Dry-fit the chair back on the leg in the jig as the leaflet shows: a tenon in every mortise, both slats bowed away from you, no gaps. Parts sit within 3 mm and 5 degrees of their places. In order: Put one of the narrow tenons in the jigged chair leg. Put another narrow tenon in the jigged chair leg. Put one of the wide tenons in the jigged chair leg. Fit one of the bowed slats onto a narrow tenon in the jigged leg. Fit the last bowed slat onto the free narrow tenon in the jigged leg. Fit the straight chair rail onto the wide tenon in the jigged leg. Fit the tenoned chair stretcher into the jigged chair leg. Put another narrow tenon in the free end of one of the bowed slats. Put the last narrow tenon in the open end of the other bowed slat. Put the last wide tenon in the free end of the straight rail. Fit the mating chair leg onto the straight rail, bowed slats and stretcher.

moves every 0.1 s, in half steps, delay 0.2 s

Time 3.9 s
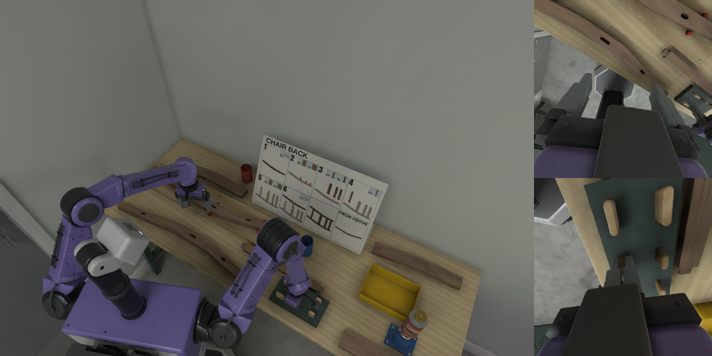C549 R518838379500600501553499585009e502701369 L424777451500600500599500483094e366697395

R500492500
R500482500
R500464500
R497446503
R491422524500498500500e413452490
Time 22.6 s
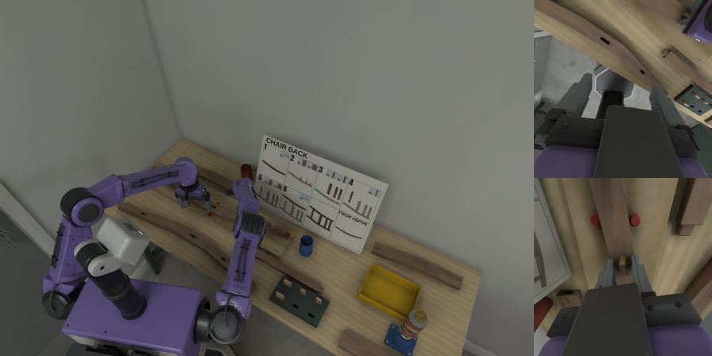C549 R469834476501600500465500406028e479738403 L424776451500600500599500483094e366697395

R502446494500504500500
R512430472500530500500
R523420446502560501500
R535430419502584501500e528388444
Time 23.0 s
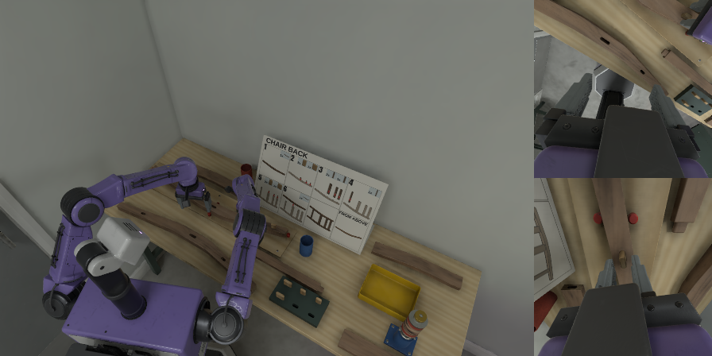C549 R469827476501600500464501407028e480735402 L424777451500600500599500483094e366697395

R540446401499598502500e524392436
R544464394499606502500e529408433
R546476395498610501500e531424434
R545484399498610501500e535438435
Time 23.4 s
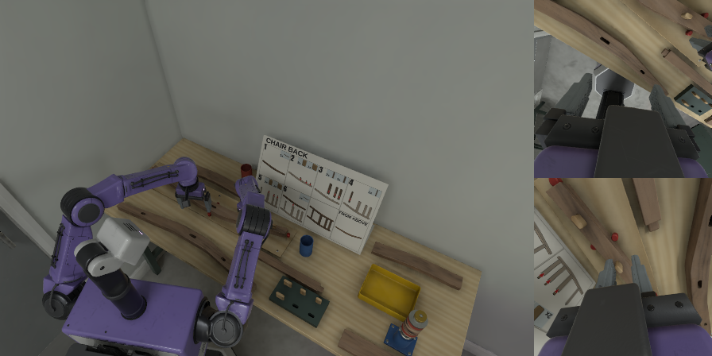C549 R476815460501600501419501441028e486713391 L424776451500600500599500483094e366697395

R542486402498610501500e531446436
R540488403499610502500e531452436
R540490403498612501500e529456435
R540492403498614499500e524460436
